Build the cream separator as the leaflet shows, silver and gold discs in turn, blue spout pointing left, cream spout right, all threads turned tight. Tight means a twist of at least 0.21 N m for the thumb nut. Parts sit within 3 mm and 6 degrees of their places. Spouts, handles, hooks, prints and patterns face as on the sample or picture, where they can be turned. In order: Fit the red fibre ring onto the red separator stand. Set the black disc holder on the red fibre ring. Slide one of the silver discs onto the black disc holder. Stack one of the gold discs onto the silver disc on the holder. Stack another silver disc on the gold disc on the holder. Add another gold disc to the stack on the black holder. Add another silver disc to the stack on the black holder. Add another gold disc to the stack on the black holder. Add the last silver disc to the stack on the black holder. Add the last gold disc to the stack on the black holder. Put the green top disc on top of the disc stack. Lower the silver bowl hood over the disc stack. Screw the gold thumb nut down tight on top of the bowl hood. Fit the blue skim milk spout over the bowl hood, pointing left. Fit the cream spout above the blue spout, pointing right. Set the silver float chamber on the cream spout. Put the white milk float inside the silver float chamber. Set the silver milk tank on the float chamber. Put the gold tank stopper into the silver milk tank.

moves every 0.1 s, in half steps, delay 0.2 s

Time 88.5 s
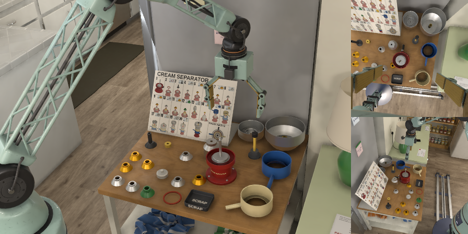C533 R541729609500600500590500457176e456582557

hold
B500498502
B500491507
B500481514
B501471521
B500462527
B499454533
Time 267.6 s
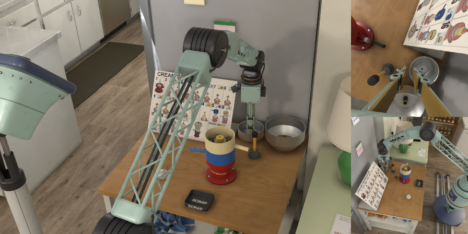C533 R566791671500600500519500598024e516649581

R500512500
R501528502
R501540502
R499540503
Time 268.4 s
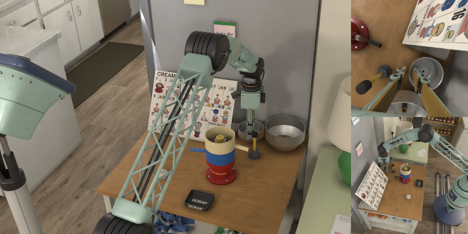C533 R565800672500600500519500598024e517653584

R501500502500500500500
hold
R500500500
hold
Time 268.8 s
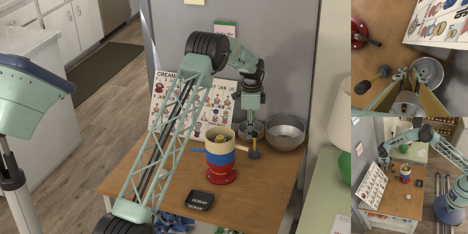C533 R566800672500600500518500598007e518653584

R500498500
R500492500
R500480500
R500450500
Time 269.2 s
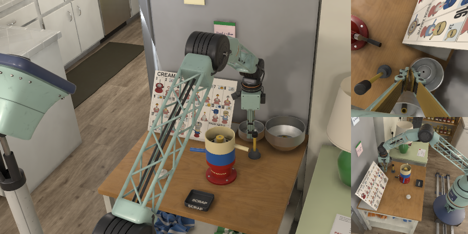C533 R566800672500600500518500598004e518654584

R500418500
R500388500
R500378500
R499372498
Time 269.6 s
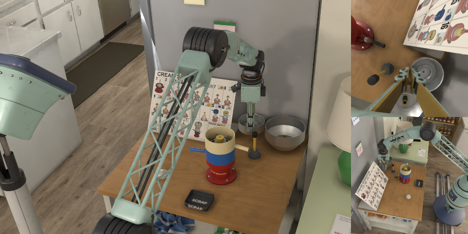C533 R566788672500600501518499598004e516649581

R500372500
R500372500
R500374500
R496388497
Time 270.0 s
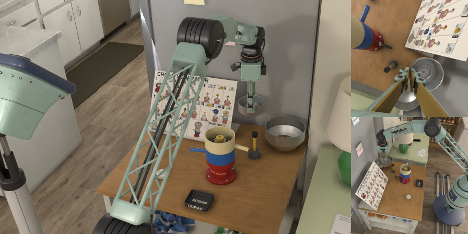C533 R566762672500600501518499598004e513638575

R493404490
R478422464
R462432434
R446448409
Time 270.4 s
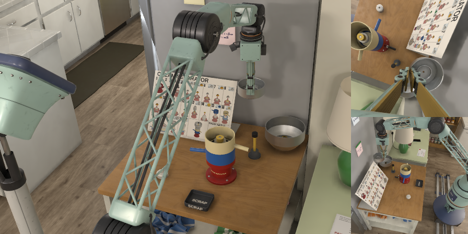C533 R565740670500600501518500598004e510630569

R438462397
R435476392
R434484390
R434492390
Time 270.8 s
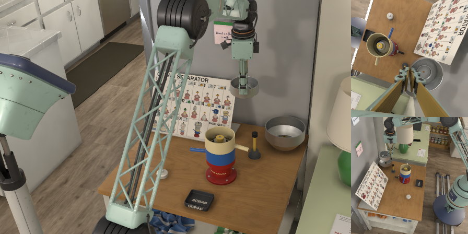C533 R553731652501600502518498598004e501612554

R433500388
R435506387
R436514389
R436526394
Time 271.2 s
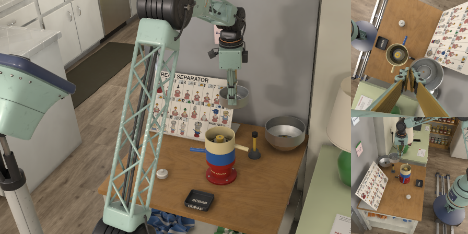C533 R540729629501600502518498598004e490596535

R440538401
R453548421
R468552445
R483546473
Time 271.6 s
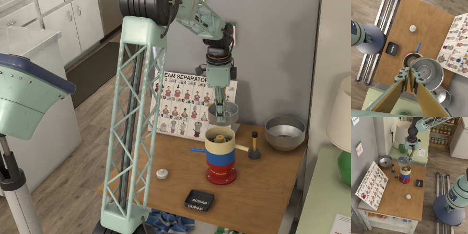C533 R527735608501600502518498598004e481587520

R493536490
R500520500
hold
hold
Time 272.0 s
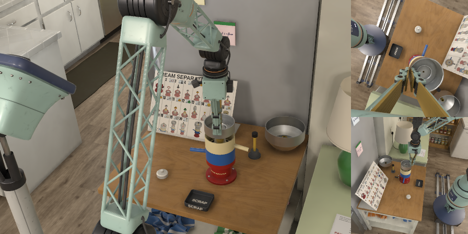C533 R524744602500600500518500598004e481587519

R500500500
hold
hold
R500504500
